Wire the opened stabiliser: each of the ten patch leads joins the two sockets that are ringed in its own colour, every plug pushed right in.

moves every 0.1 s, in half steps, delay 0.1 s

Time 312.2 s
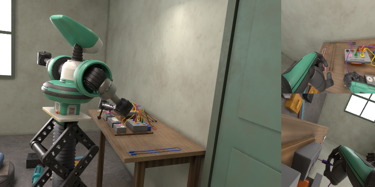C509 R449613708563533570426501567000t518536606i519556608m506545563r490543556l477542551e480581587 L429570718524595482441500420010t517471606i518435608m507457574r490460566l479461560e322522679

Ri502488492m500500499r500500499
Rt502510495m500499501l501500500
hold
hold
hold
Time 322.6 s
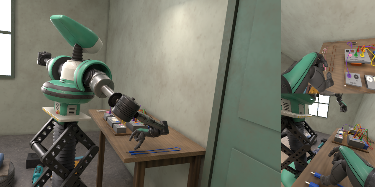C509 R499627564448585498460478589047t515505623i515589623m507544574r490540566l479539560e487558489 L429570717524595482441500420010t517471606i518435608m507457574r490460566l479461560e322522679

R501526503
R500520500
R500514500
R499506502
R495504508t497500500
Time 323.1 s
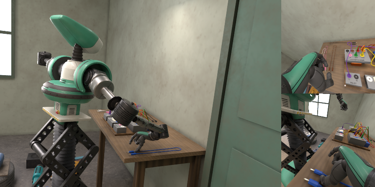C509 R500632564448585498460478589047t516505623i515589623m507544574r490540566l479539560e486563490 L429570718524595482441500420010t517471606i518435608m507457574r490460566l479461560e322522679

R491504518t496500500
R489502524
R488502526t495501500
R487504525t494501500
R488504523
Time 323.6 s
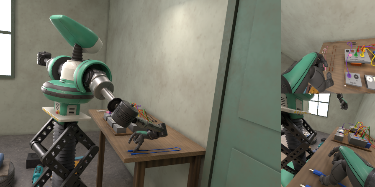C509 R498632568448585497460479589048t516504623i515589623m507544574r490540566l479539560e486565492 L429570717524595482441500420010t517471606i518435608m507457574r490460566l479461560e322522679

R492502516t494502499
R496502507t498503498i500497496
R498504492494504498500t500506492i500492487
R498506480487508494500t502512484i501489485
R498504473483512494500t502512486i501490489
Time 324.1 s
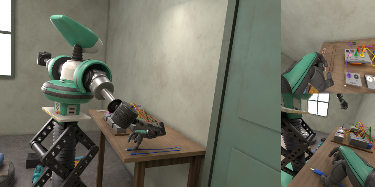C509 R497632571448586496461481590042t514507620i515584618m507544574r490540566l479539560e486566492 L429570718524595482441500420010t517471606i518435608m507457574r490460566l479461560e322522679

R498504473483512494500t502511491i502490496
R498506473481512493500t501509497i501490499
R499504476483510494500t501511499i501495500
R500502486489506495500i501495500
Rt499497500i500498499r500500499
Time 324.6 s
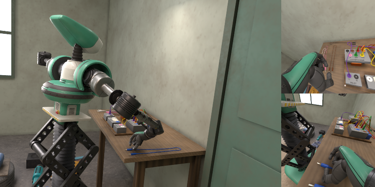C509 R497634563453587487470498595017t517524606i517568608m507544574r490540566l479539560e488554488 L429570718524595482441500420010t517471606i518435608m507457574r490460566l479461560e322522679

Rt500504498i502489496m500500497r500500498l500501498
Rt500499500i500499500m499500500r499500500l500501500
R498500499t501502501m500500501r500500501
Rt501501500i500500501m500500501r500500501l500500501
Rt501510496i502490496m500500497r500500498l501500498
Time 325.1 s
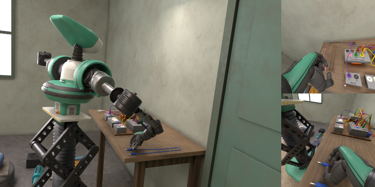C509 R497634563454588486471500596011t517528606i518564607m506544574r490540566l478540559e488552488 L429570718524595482441500420010t517471606i518435608m507457574r490460566l479461560e322522679

Rt500501500i500501501m500500501r500499500l500499500
R500500500m500500501r500500501
R500508500500496500500l500500501
R500516500500494500500
R499520502
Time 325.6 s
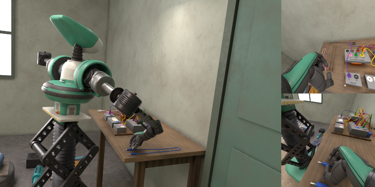C509 R497634563454588486470500595009t517530606i518564608m506544574r490540566l478539559e488553488 L429570718524595482441500420010t517471606i518435608m507457574r490460566l479461560e322522679

R499518502
R500514500
R500508500
R500504500
Ri499500500
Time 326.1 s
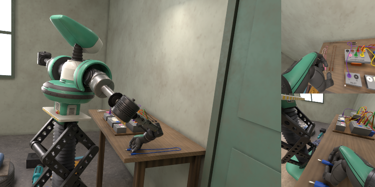C509 R496638563454588485468500595010t518529606i518565608m506544574r490540566l479539559e487558489 L429570718524595482441500420010t517471606i518435608m507457574r490460566l479461560e322522679

hold
Rt500503500i500497500
Rt500505500i501495500
hold
Ri500495500
Ri500496500
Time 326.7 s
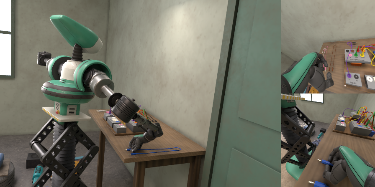C509 R497638563454588485468500595004t518533606i519560607m506544574r490540566l479539559e487559489 L429570718524595482441500420010t517471606i518435608m507457574r490460566l479461560e322522679

Rt499502501i500496501
Rt500502499i501497499r500500499
Rt501512493i503489493m500500497r500500497l500500498
Rt502520486i504482486l501500497
Rt502520487i502481486m500500497r500500497
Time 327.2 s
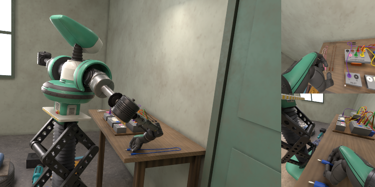C509 R497639563454588485468500595000t518535606i520557607m506544573r490540565l478539559e487559489 L429570718524595482441500420010t517471606i518435608m507457574r490460566l479461560e322522679

Rm500500497r500500497l501501497
Rt503521487i503480485m500500497r500500497
Rt503520487m500500497r500500497l500500498
Rm500500497r500500497l500500498
hold
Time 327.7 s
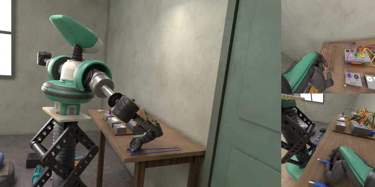C509 R496639563454588485468500595000t518537605i519557607m506544568r490540561l479540555e487559489 L429570718524595482441500420010t517471606i518435608m507457574r490460566l479461560e322522679

R501500498m500500497r500501497l500501498
R500490500
R501476506502498501500
R504460517507494500500t503516490i503483488m500501498r499501498l500501498
R506450528511492498500t503512493i503486491m500501497e511482502
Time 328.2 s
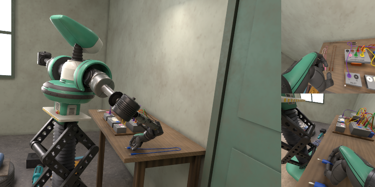C509 R497636564454588485467499594000t518537605i519557607m506544564r490541557l478541552e487557488 L429570718524595482441500420010t517471606i518435608m507457574r490460566l479461560e322522679

R508446543518488495500t502507496i502490494e508496505
R511446557524484492500i502491495m500501499r500502499l500501499
R513444570529484488500
R514440575531484482500t501510495i500489493r500501500
R513442577531486477500t502513493i501487491l500499501
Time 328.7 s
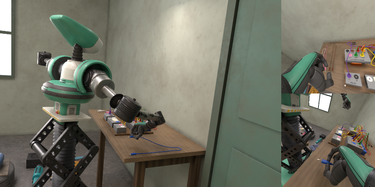C509 R499621578463593498455484588000t518536605i521557607m506545562r490543555l478543550e489559491 L429570718524595482441500420010t517471606i518435608m507457574r490460566l479461560e322522679

R510444577533488474500t502515491i501485489m500500501
R508450581535492470500t503517489i504483488
R506452584537494467500t503520488i504482487l501500500
R504456583540498464500t503521487i504481486
R504458583540500459500t503523486i505478485
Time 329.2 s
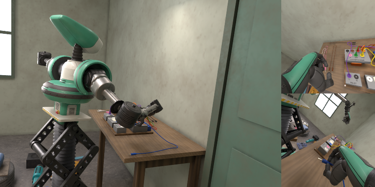C509 R502608600487596525442472576000t519536605i519556607m506545563r490543556l478542551e490567496 L429570718524595482441500420010t517471606i518435608m507457574r490460566l479461560e322522679

R501458584541504455500
R501460584543504451500e493526515
R501464584541506446500
R503472585540506445500
R504482588537506441500
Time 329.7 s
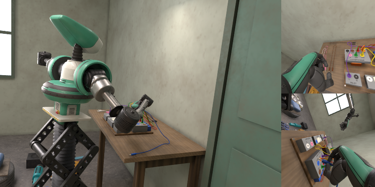C509 R504597623527578557432473568000t519536606i519556608m506545563r490543556l478542551e489574500 L429570717524595482441500420010t517471606i518435608m507457574r490460566l479461560e322522679

R505498589531504439500
R505518581525504442500
R506536570519502451500
R504544550512502465500
R501544532507500478500
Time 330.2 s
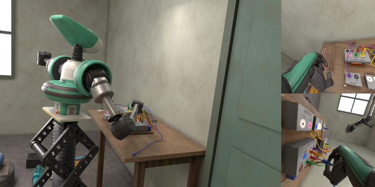C509 R507598644557542571425492565000t519536606i519556608m506545563r490543556l478542551e485588513 L429570718524595482441500420010t517471606i518435608m507457574r490460566l479461560e322522679

R500538514502500489500
R500526504t503520488i505481486m500500499
R500514500t502516491i504484489m500500498r500501499l500501499
Rt501511494i502488492
Rt501510495i502489493
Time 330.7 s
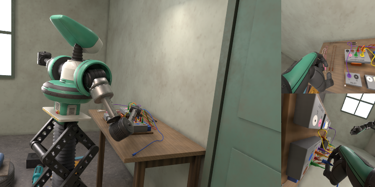C509 R507605647560536571425496566000t519536606i519556608m506546561r490544555l478542550e482591516 L429570718524595482441500420010t517471606i518435608m507457574r490460566l479461560e322522679

R501500498m500500501l500500501
hold
Rt503512494i495490493r500499501
hold
hold
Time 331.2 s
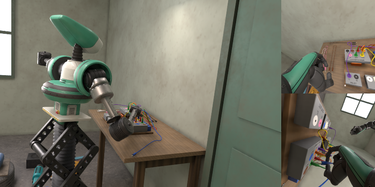C509 R507605647560537571425496566000t517535606i524555607m506546562r490543555l477543551e483591516 L429570718524595482441500420010t517471606i518435608m507457574r490460566l479461560e322522679

Rt504512494l501499500
hold
hold
R502512511504500509500
R504524519507500519500
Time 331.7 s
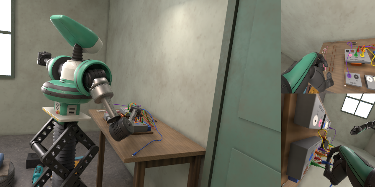C509 R507605647560537571425495566000t518535606i522555608m506546562r490543556l478542551e483591516 L429570718524595482441500420010t517471606i518435608m507457574r490460566l479461560e322522679

R505526515506500516500t504512493
R501520506
R498512499
hold
hold
